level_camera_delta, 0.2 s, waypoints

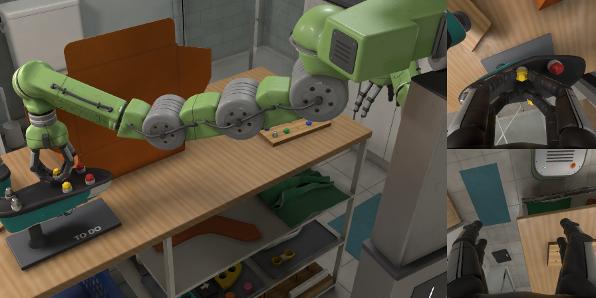R 518 869 1439, 0 100 0, -88 0 -47, 126, tips 18 -74 147, 18 74 147, -18 74 147, -18 -74 147. L -404 797 978, 2 100 -7, 97 0 25, 14, tips 19 15 146, 18 -15 146, -18 -11 144, -18 9 144. Base. Camera 982, 1 59 81, 100 -1 0

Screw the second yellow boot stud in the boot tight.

R500500500500500500500 L494500500500537500486t500491496i500513495m500508497r500492497 B500500500
